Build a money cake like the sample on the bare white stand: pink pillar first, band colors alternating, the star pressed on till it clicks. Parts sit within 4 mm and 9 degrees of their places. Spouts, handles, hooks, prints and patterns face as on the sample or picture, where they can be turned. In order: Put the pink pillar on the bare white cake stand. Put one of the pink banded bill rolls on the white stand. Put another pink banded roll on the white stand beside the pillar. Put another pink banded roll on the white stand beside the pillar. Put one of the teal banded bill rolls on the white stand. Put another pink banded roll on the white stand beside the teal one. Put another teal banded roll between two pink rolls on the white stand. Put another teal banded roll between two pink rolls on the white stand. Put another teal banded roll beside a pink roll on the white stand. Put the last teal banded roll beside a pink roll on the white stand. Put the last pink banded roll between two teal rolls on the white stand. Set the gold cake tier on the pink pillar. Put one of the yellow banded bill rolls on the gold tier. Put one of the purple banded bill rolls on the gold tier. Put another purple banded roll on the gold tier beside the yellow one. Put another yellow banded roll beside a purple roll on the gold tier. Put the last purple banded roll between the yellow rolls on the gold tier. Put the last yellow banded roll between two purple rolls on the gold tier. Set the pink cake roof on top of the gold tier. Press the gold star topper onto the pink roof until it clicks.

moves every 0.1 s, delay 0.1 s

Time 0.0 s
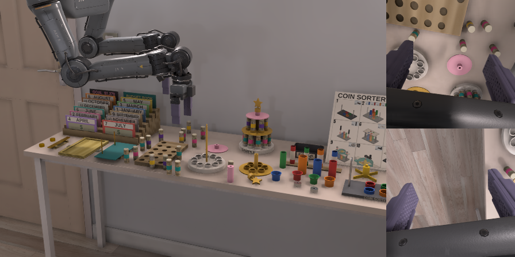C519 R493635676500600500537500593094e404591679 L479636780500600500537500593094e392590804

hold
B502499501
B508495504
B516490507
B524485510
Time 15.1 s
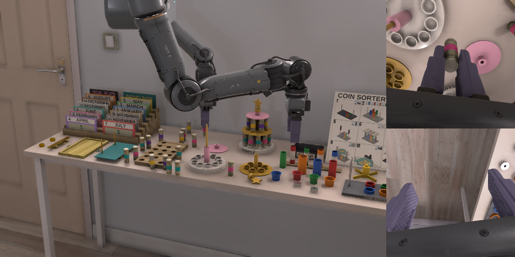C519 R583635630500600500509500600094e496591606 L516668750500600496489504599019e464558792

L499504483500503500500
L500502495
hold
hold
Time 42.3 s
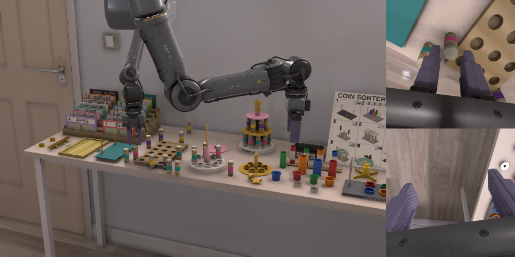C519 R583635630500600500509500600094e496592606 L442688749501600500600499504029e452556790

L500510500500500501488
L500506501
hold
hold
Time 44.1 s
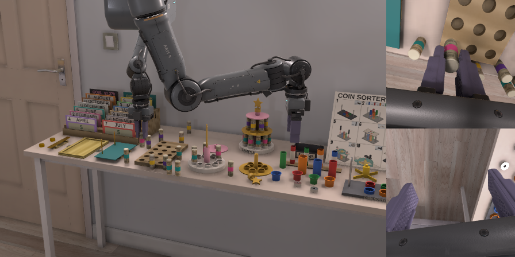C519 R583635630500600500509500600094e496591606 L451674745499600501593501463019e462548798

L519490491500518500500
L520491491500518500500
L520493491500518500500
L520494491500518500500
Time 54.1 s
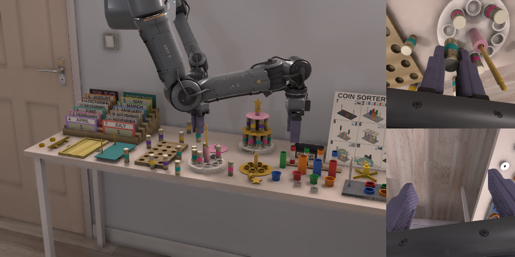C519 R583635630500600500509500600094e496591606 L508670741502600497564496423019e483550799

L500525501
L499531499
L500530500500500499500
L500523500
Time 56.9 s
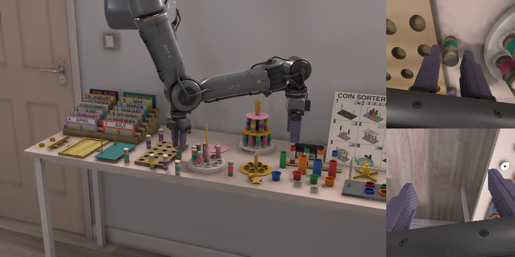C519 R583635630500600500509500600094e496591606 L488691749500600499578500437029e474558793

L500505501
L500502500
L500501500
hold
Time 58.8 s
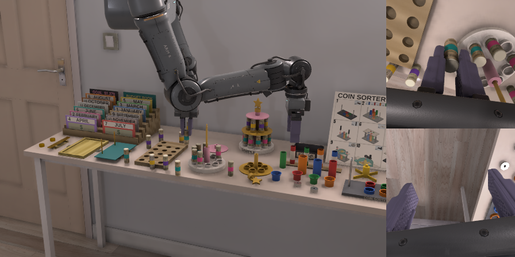C519 R583635630500600500509500600094e496591606 L497673747498600500600502492019e477548799

L514488497500481500500
L514489498500481501500
L515490497500481501500
L516491496500481500500
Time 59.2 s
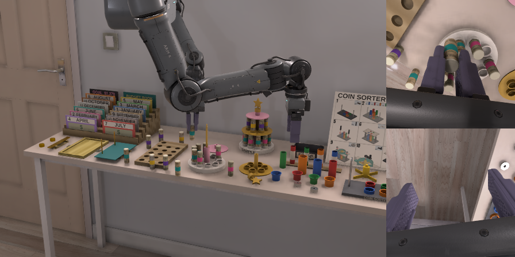C519 R583635630500600500509500600094e496591606 L504667746498600500598502521019e478547800

L517494496500481500500
L518496497500481501500
L518499496500481501500
L518501496500481500500
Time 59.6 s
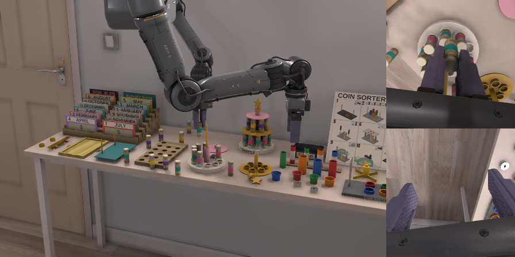C519 R583635630500600500509500600094e496591606 L511665745497600499587503548019e479551798

L518503496499481500500e497515492
L517505497499482501500
L516506496500482501500
L516506497500483500500
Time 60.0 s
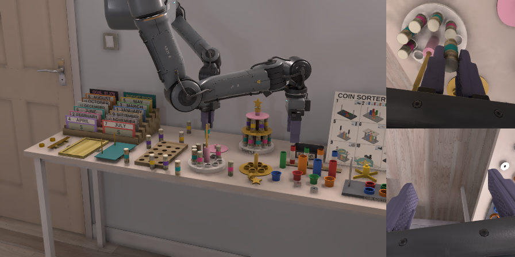C519 R583635630500600500509500600094e496592606 L519667743497600497570504571019e478558794

L512507498500485500500
L507507499500488500500
L504504499500494500500
hold
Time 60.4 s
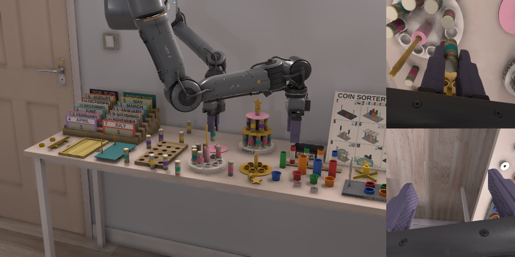C519 R583635630500600500509500600094e496592606 L524669743498600496554504584019e478562791

hold
hold
L500513499
L499526499
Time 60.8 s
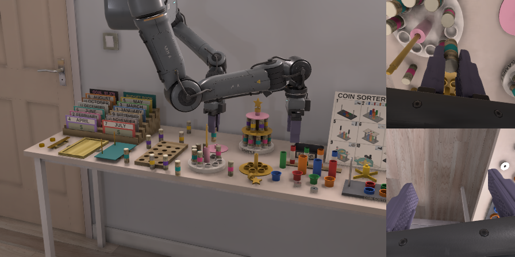C519 R583634630500600500509500600094e496592606 L524672743497600497554504584019e478563790

L499531498
L499530500
L500523501
L500516500
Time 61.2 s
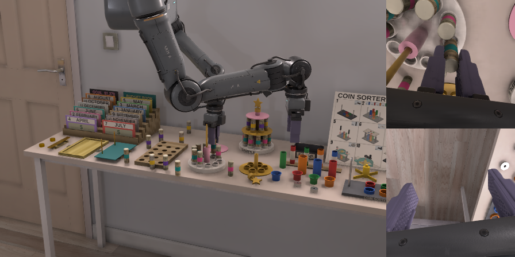C519 R583635630500600500509500600094e496592606 L524684742497600497554504584019e478569785

L500509500
L500504500500500500510
hold
L500501500
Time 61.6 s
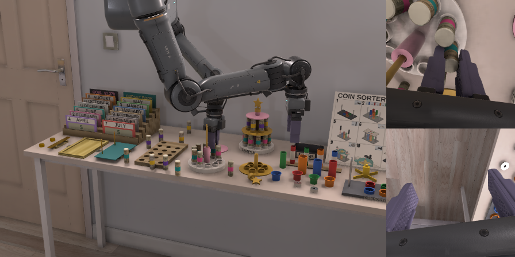C519 R583635630500600500509500600094e496592606 L524687742497600497554504584019e478571784

hold
L500500500
hold
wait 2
L501487500
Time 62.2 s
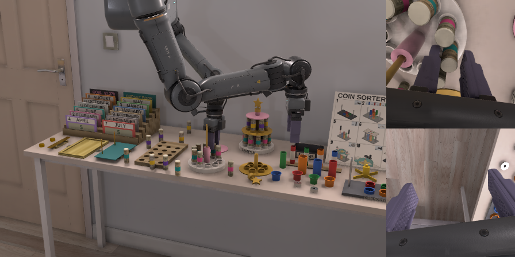C519 R583635630500600500509500600094e496592606 L524687742497600497554504584029e478571784

L500474501
L495465502500501500500
L487461500500502499500
L476464498501502499500
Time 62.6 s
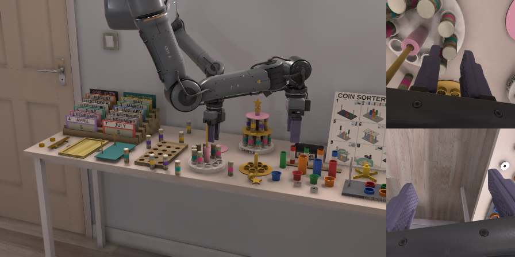C519 R583634630500600500509500600094e496592606 L522675743498600497554504584029e476562791

L466472494501502500500
L462486483500502500500
L463499473500502500500
L466509467501502500500
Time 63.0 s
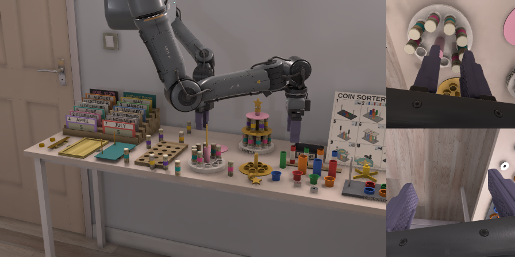C519 R583635630500600500509500600094e496592606 L508665737499600498557503582029e471556795

L471515464501503499500
L474518463
L476520464501502500500
L478522467501502499500
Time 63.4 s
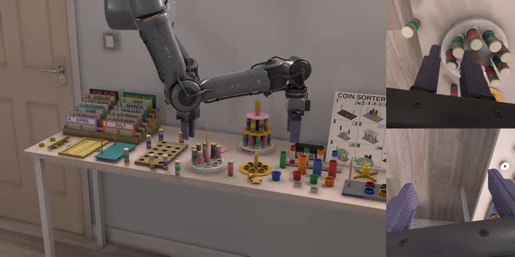C519 R583635630500600500509500600094e496592606 L495672721499600499560501580029e464566786

L481524470500502499500
L486524479500502499500
L492521486
L496512494500501500500
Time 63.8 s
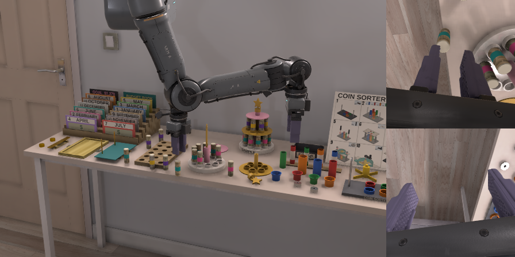C519 R583635630500600500509500600094e496592606 L488682709500600500562500578029e464574778

hold
hold
hold
L500511500
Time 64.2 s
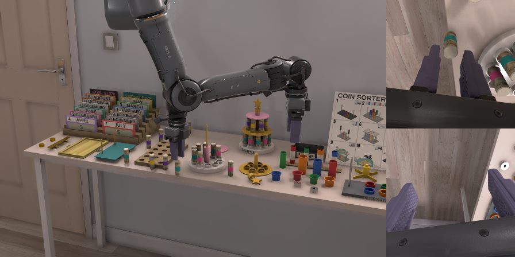C519 R583635630500600500509500600094e496592606 L488684708500600500563500578029e464575777

L500521500
L500519499
L500511500500500500488
L500505501
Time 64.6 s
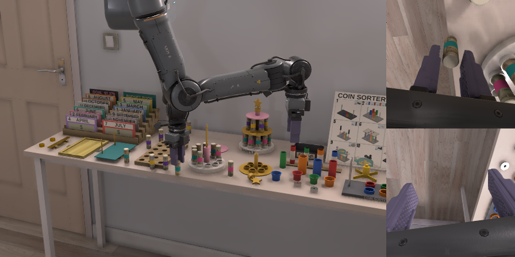C519 R583635630500600500509500600094e496592606 L488691708500600500563500578029e465578773

L500502500
L500501499
hold
hold
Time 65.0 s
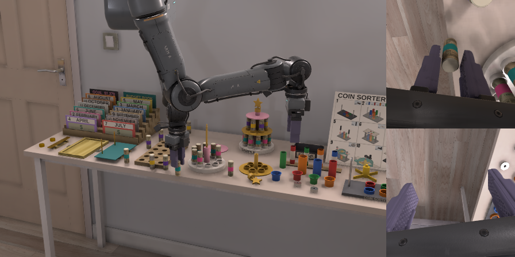C519 R583635630500600500509500600094e496592606 L488692708500600500563500578020e465578773

hold
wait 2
L500488500e503495507
L500478500500501500500
L501480502500508500500
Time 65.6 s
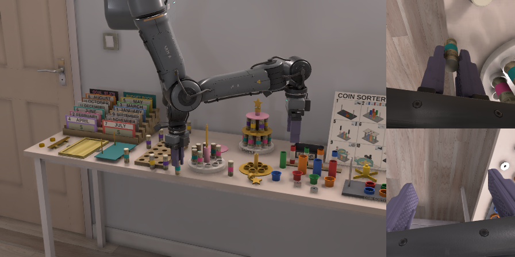C519 R583634630500600500509500600094e496592606 L488689708500600500563500578019e465576776

L501487500500514500500
L503490500500518500500
L503490500500519501500
L505490502500518501500
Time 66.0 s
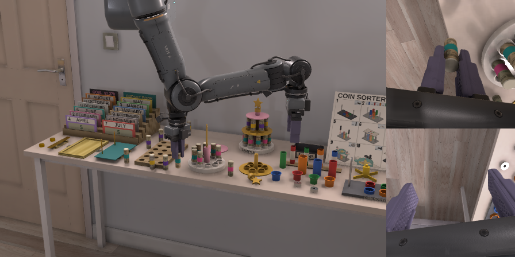C519 R583635630500600500509500600094e496592606 L488683708500600500579500562019e469574779

L505490501500518500500
L507491502500519500500
L508492502500519501500
L508493502500518501500
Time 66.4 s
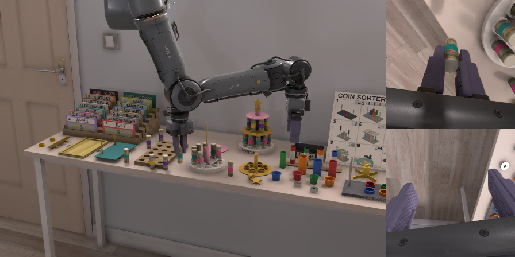C519 R583635630500600500509500600094e496592606 L491678709499600500593501537019e474572782

L507493502500518501500
L508493502500519500500
L509493502500519500500
L509494503500518501500
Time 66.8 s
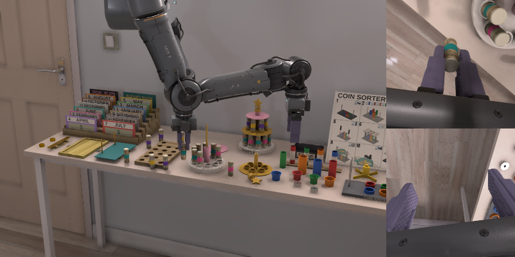C519 R583635630500600500509500600094e496592606 L495675710499600500600501509019e479571783

L509494503500518501500
L509494502500519500500
L509494502500519500500
L509495502500518501500
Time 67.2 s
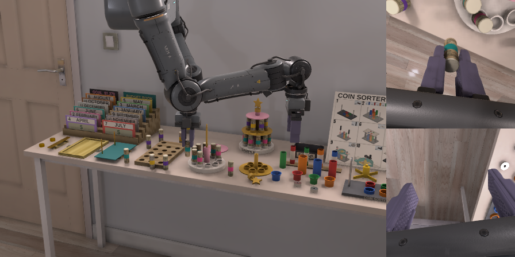C519 R583635630500600500509500600094e496592606 L499672711498600501598502479019e484570784

L510495503500518501500
L510495503500518500500
L509496503500519500500
L510496502500519501500
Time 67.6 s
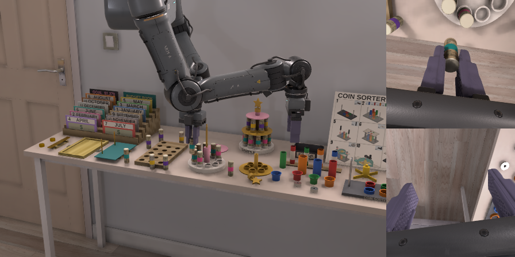C519 R583635630500600500509500600094e496592606 L503670713498600501588502453019e488569784

L510496502501518501500
L510496503501518500500
L510496503500519500500
L511496503500519500500
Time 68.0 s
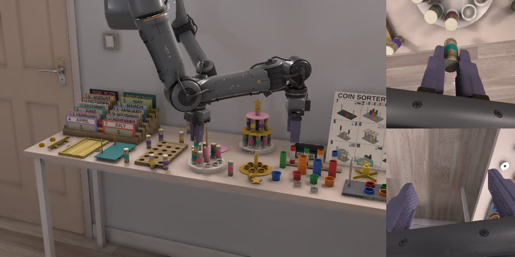C519 R583635630500600500509500600094e496592606 L507668714498600502571503429019e493569784

L510497502500518500500
L510497503500518501500
L511498503501518501500
L511499503501519500500
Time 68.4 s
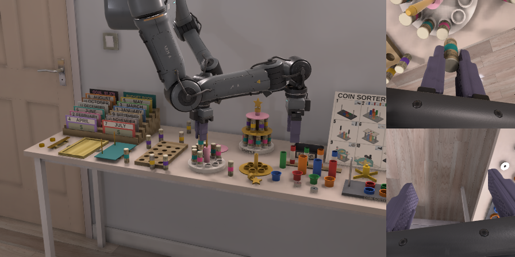C519 R583635630500600500509500600094e496592606 L512667716498600503548504412019e498568784

L510500502500519500500
L509503503500518500500
L508505502500516500500
L505506501500514500500
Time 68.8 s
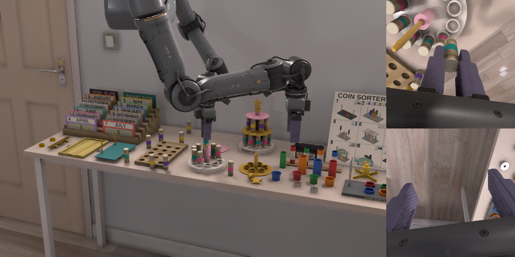C519 R583635630500600500509500600094e496592606 L516668717499600504521504402019e501567784

L503506501500512500500
hold
L500500500500502500500
L500500500
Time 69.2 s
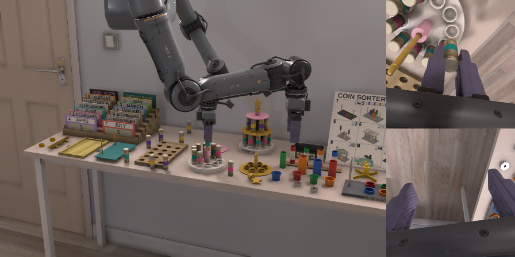C519 R583635630500600500509500600094e496592606 L517670717500600504507504400019e502567783

hold
L500502500
L500513500
L500525499
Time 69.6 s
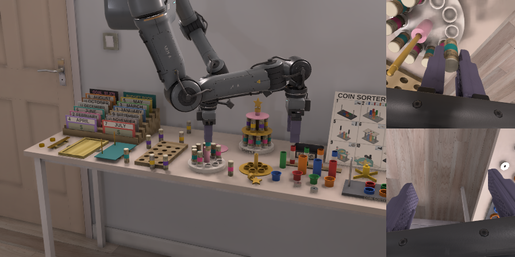C519 R583635630500600500509500600094e496592606 L518671717500600504507504400019e502568783

L500530499
L500530500
L500523501
L500515500
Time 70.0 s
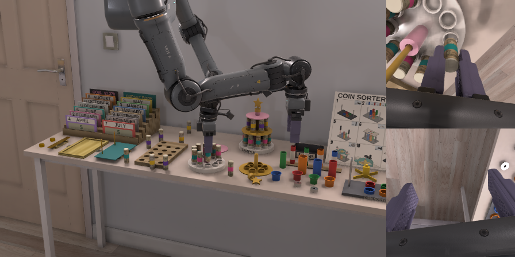C519 R583635630500600500509500600094e496592606 L517684717499600504507505400019e502572778

L500509500
L500505500500500500510
hold
hold
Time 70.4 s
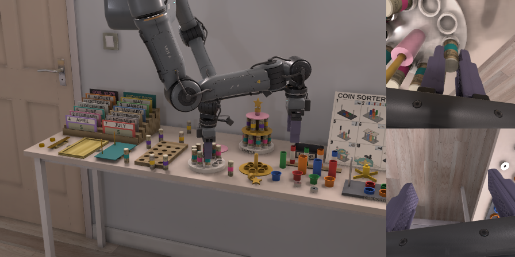C519 R583635630500600500509500600094e496592606 L517687717499600504507504400019e502573777

hold
hold
hold
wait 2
L500488499
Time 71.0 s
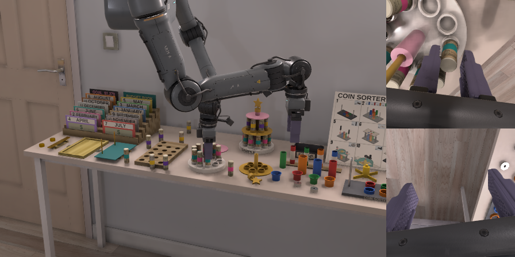C519 R583635630500600500509500600094e496592606 L518687717500600504507504400029e502573777

L499474499500501500500
L492464502500506500500
L482462505500511500500
L469471510500513500500
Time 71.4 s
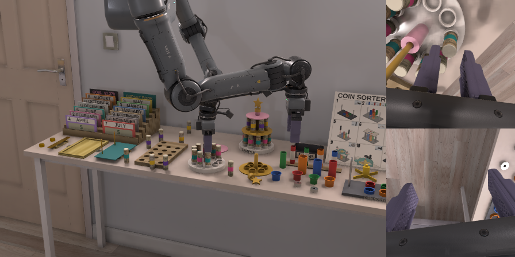C519 R583634630500600500509500600094e496592606 L515675717500600504500504400029e501567784

L457484514499514500500
L450496516499514500500
L449503516499514501500
L450507516499515501500e491489509
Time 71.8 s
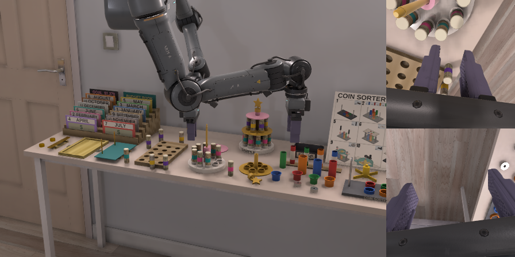C519 R583635630500600500509500600094e496592606 L496669723501600503479503402029e495558792

L450507516499515500500
L451507516499514499500
L451507517500514500500
L451507516500514500500
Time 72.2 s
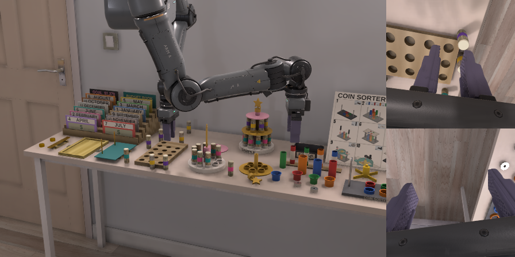C519 R583635630500600500509500600094e496591606 L473672730501600502458502409029e490557793

L452508515499514500500
L451508515499514500500
L452509516499514500500
L454511515499513500500
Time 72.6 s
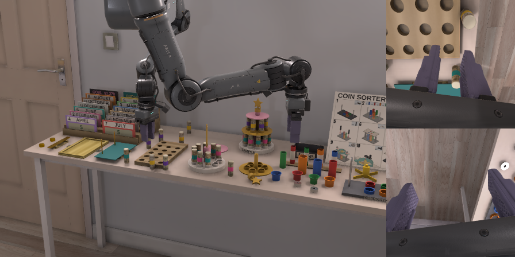C519 R583635630500600500509500600094e496591606 L451676736500600501439501421029e484562791

L458514514500512500500
L467517510500511500500
L479518506500509500500
L490512503
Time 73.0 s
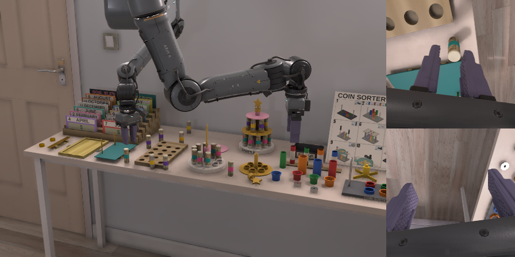C519 R583635630500600500509500600094e496591606 L434682741501600500426500433029e478569785

L497504501500501501500
L500500501
hold
L500502500
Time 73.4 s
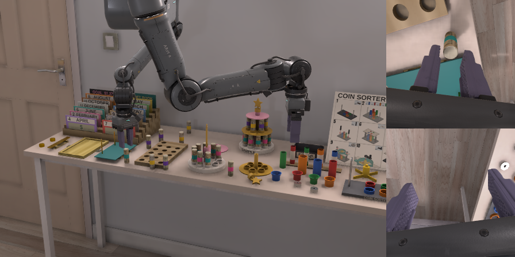C519 R583635630500600500509500600094e496591606 L433685742500600500424500435029e478569785

L500511500
L501519500
L501518499
L500511500500500500488
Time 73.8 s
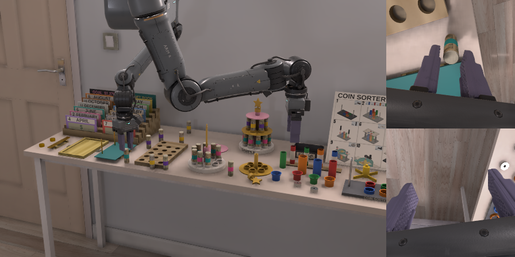C519 R583635630500600500509500600094e496591606 L433690742500600500424500434029e477572782

L499505500
L500502500
hold
hold
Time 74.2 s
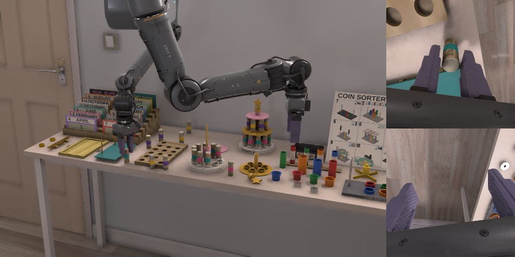C519 R583635630500600500509500600094e496591606 L433692742500600500424500434020e477573781

hold
hold
hold
L500489500
L501477500500499500500
